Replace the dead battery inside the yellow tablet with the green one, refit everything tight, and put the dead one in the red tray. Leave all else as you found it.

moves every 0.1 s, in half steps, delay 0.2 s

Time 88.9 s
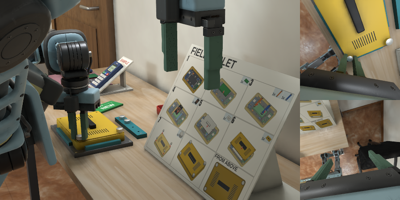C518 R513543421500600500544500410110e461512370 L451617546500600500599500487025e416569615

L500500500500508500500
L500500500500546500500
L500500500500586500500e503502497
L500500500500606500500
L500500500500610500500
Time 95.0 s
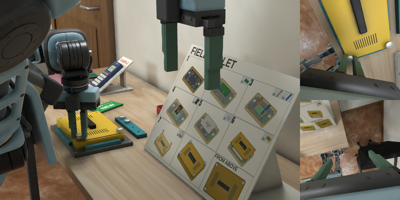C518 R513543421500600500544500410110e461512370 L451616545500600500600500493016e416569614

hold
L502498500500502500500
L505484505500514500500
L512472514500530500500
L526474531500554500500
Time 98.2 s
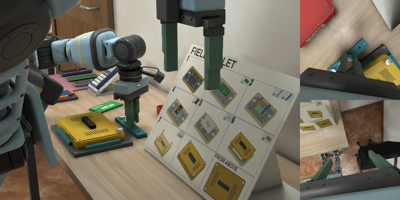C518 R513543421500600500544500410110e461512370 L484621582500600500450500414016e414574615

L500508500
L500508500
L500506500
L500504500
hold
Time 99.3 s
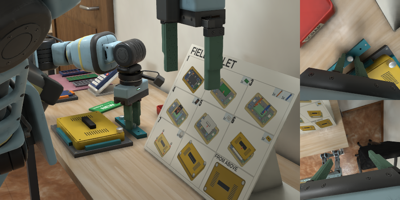C518 R513543421500600500544500410110e461512370 L484623582500600500450500414028e414576615

L500464500
L500450500500510500500
L500452498500528500500
L498464492500552500500e504478499
L497476486500578500500e504482499
L495484479500594500500
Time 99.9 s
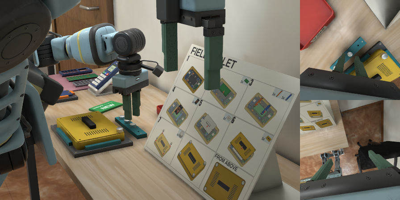C518 R513543421500600500544500410110e461512370 L484615582500600500442500419028e415572615

L491488471500600500500
L490490465500602500500
L489494464500600500500e509496496
L489496464500600502500e509496496
L489498464500600502500e511500495
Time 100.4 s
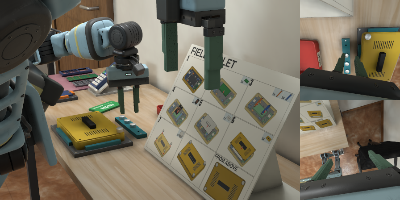C518 R513543421500600500544500410110e461512371 L482610576500600500401501489028e416570615

L489500462498600500500e509502496
L489502464498602500500e509504496
L490500467500602500500e509502496
L491502469500600500500
L492502473500600500500
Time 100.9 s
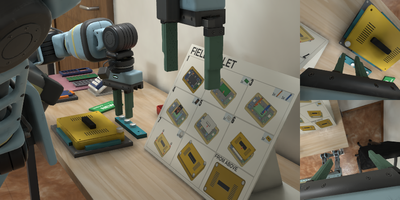C518 R513543421500600500544500410110e461512370 L478610565500600500439500579028e420570613

L492502477498600500500
L493502481498594500500
L495504487500582500500e505500497
L498504492500558500500e505496497
L499502496500526500500
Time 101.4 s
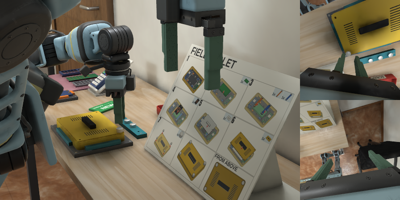C518 R513543421500600500544500410110e461512370 L476610559500600499517500599028e422572612

L500500498500506500500
hold
hold
L500510500
L500518500
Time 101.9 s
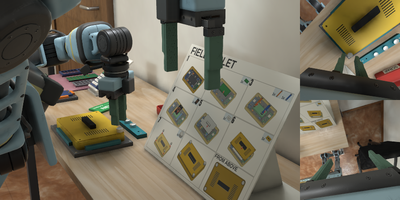C518 R513543421500600500544500410110e461512371 L476611558500600500542500591028e422571611

L500522500
L500522500
L500518500
L500514500
hold
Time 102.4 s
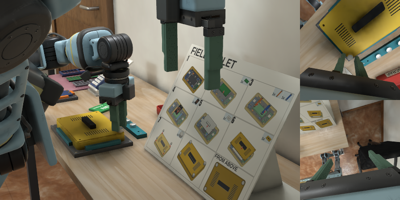C518 R513543421500600500544500410110e461512371 L476615558500600500542500591028e422574612

hold
hold
L500500500500500500481
hold
hold
hold
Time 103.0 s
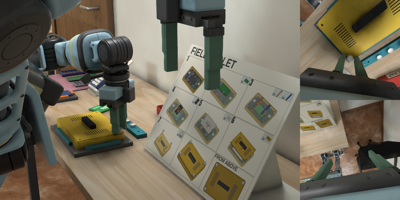C518 R513543421500600500544500410110e461512371 L476617558500600500542500591020e422575612

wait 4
L500500500500454500500
L500500500500408500500
L500500500500388500500e500496500
L500500500500388500500
L500500500500386500500
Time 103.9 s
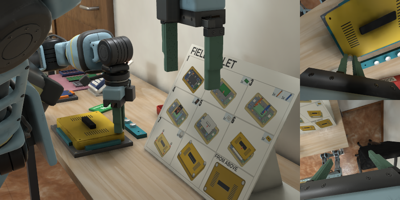C518 R513543421500600500544500410110e461512371 L476617558500600500510500599016e422575612

L500500500500386500500e500498500
L500500500500388500500
L500500500500386500500
L500500500502386500500
L500500500502388500500e502494500
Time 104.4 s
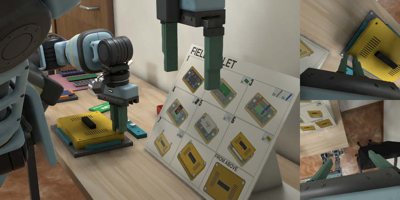C518 R513543421500600500544500410110e461512371 L476617558500600500419500559016e422574612

L500500500500388500500
L500500500500386500500
L500500500500386500500
L500500500500388500500e500496500
L500500500500388500500
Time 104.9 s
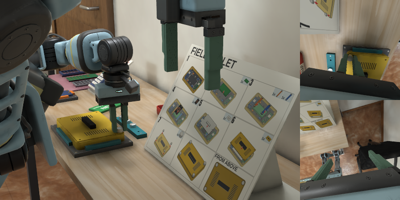C518 R513543421500600500544500410110e461512371 L476617558500600500409500459016e422574612

L500500500500386500500
L500500500500386500500e500498500
L500500500500386500500
L500500500500386500500
L500500500502388500500e500498500
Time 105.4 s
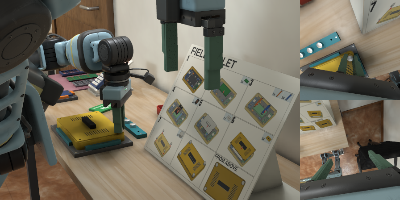C518 R513543421500600500544500410110e461512371 L476616558500600500490500401016e422574612

L500500500502388500500
L500500500500386500500
L500502500500386500500e500498500
L500502500500388500500
L500502500500388500500
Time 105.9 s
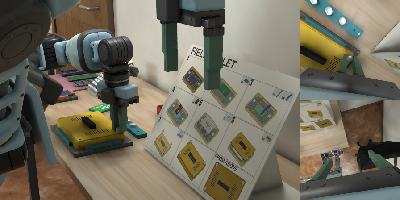C518 R513543421500600500544500410110e461512370 L476616558500600500587500450016e422574612

L500502500502394500510e502498500
L500502500502432500509
L500500500
L500498500500496500500
L500500500500508500500
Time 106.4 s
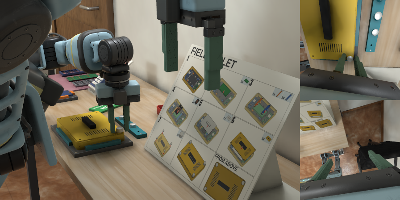C518 R513543421500600500544500410110e461512371 L476617558500600500596500529025e422574612

L500500500498546500500
L500500500498586500500
L500500500500606500500e500498500
L500500500500610500500
L500500500500610500500
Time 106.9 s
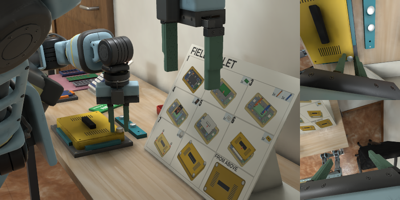C518 R513543421500600500544500410110e461512371 L476617558500600500600500498025e422574612

L500500500500610500500
L500500500500612500500e500496500
L500500500500610500500
L500500500500610500500
L500500500500610502500
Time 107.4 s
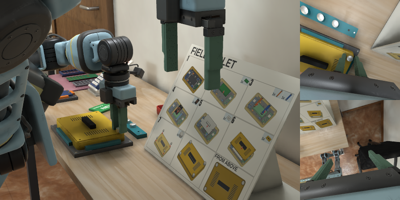C518 R513543421500600500544500410110e461512371 L476617558500600500550500414025e422574612

L500500500500610502500e502498500
L500500500498610500500
L500500500498610500500
L500500500500610500500e500498500
L500500500500612500500
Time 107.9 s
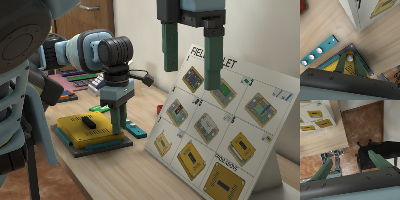C518 R513543421500600500544500410110e461512371 L476617558500600500453500412025e422574612

L500500500500612500500
L500500500500610500500
L500500500500610500500e500496500
L500500500500610500500
L500500500500610500500
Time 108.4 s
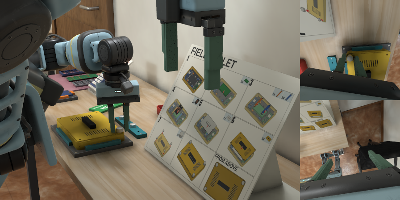C518 R513543421500600500544500410110e461512371 L476617558500600500400500494025e422575612

L500500500500610500500
L500500500500610500500e500498500
L500500500500610500500
L500500500500604500500
L500500500500566500500
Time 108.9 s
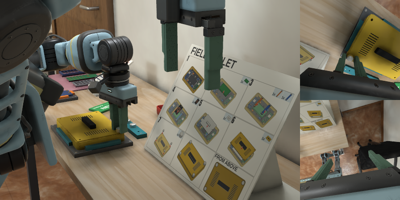C518 R513543421500600500544500410110e461512371 L476617558500600500443500582025e422575612

hold
hold
L500500500500500500484
hold
hold
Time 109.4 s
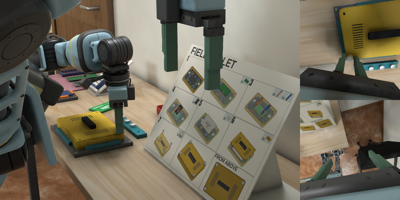C518 R513543421500600500544500410110e461512371 L476616558500600500489500599025e422575612

hold
L500500500498492500500
L500500500500454500500e500494500
L500500500500414500500
L500500500500394500500
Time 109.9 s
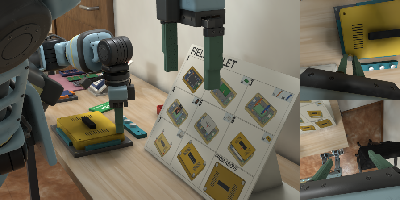C518 R513543421500600500544500410110e461512371 L476616558500600500487500599016e422575612

L500500500500390500500e500498500
L500500500500390500500
L500500500500390500500
L500500500500390500500e500498500
L500500500500390500500
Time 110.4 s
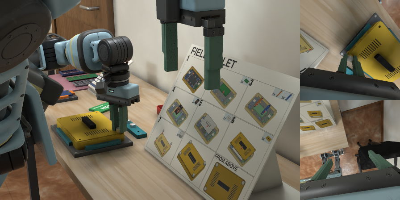C518 R513543421500600500544500410110e461512370 L476616558500600500414500550016e422574612

L500502500500390500500
L500502500500390500500e500498500
L500502500500390500500
L500502500500388500500
L500502500500388500500
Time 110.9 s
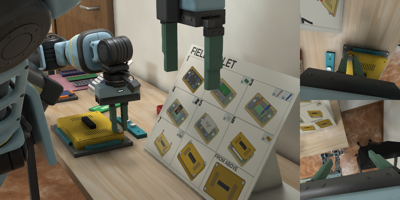C518 R513543421500600500544500410110e461512370 L476616558500600500412500453016e421574612

L500502500500390500500e500496500
L500502500500390500500
L500502500500390500500
L500502500500390500500
L500502500500390500500e500496500
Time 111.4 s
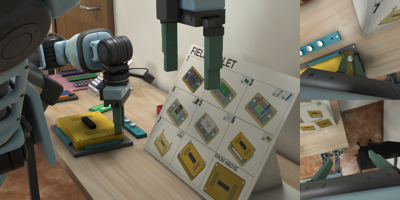C518 R513543421500600500544500410110e461512370 L476616558500600500505500400016e422574612

L500502500500390500500
L500502500500390500500
L500502500500390500500
L500502500500390500500e500496500
L500502500500390500500
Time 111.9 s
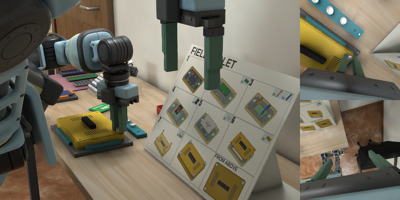C518 R513543421500600500544500410110e461512370 L476616558500600500582500443016e422574612

L500502500500396500510
L500502500500434500509
L500500500500476500500
hold
hold
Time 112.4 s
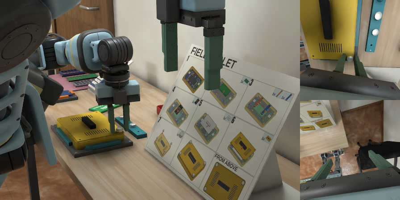C518 R513543421500600500544500410110e461512370 L476617558500600500596500528026e422574612

hold
L500500500500546500500
L500500500500590500500e500496500
L500500500500610500500
L500500500500610500500
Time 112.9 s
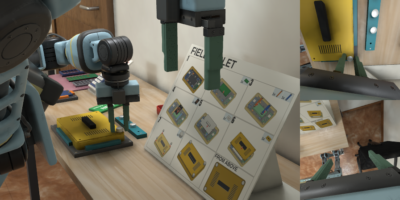C518 R513543421500600500544500410110e461512370 L476617558500600500600500508025e422574612

L500502500500610500500
L500500500500610500500e500498500
L500500500500610502500
L500500500500610502500
L500500500500610500500e500498500
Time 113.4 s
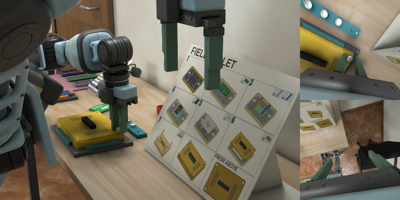C518 R513543421500600500544500410110e461512370 L476617558500600500559500419025e422574612

L500500500500610500500
L500500500500610500500
L500500500498610500500
L500500500500610500500e500498500
L500500500500610500500
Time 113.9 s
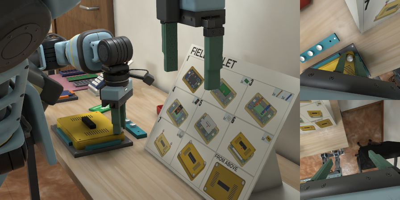C518 R513543421500600500544500410110e461512370 L476617558500600500462500408025e422574612

L500500500500612500500
L500500500500610500500
L500500500500610500500e500496500
L500500500500610500500
L500500500500610500500
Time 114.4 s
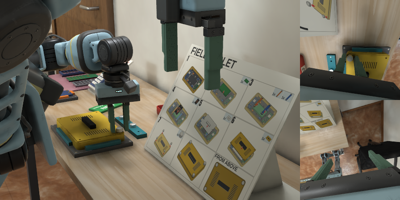C518 R513543421500600500544500410110e461512370 L476617558500600500400500494025e422575612

L500500500500610500500
L500500500500610500500e500496500
L500500500500610500500
L500500500500610500500
L500500500500604500500
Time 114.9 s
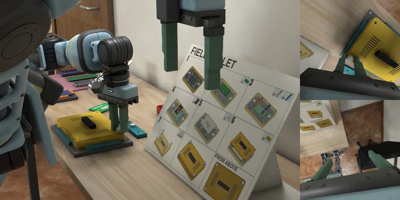C518 R513543421500600500544500410110e461512370 L476617558500600500435500576025e422575612

L500500500500566500500
L500500500500524500500
hold
L500500500500500500484
hold
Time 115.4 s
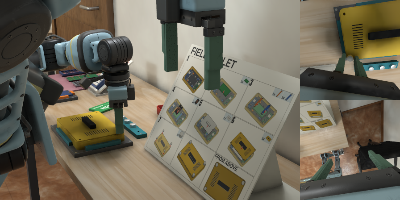C518 R513543421500600500544500410110e461512370 L476617558500600500489500599025e422575612

hold
hold
L500500500500492500500
L500500500500454500500e500494500
L500500500500414500500
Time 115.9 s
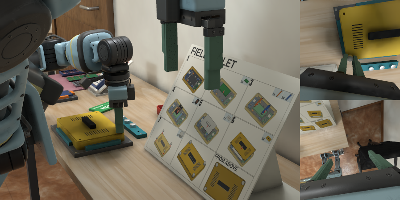C518 R513543421500600500544500410110e461512370 L476617558500600500489500599016e422575612

L500500500500394500500
L500500500500390500500e500498500
L500500500500390500500
L500500500500390500500
L500500500500388500500e500498500
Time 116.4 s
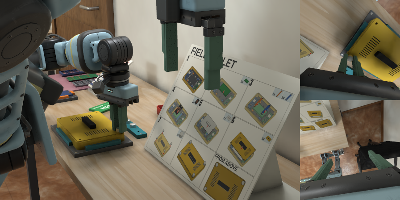C518 R513543421500600500544500410110e461512370 L476616558500600500419500559016e422575612

L500500500502390500500
L500500500500390500500
L500500500500390500500e500500500
L500500500500390500500
L500502500500390500500e500496500
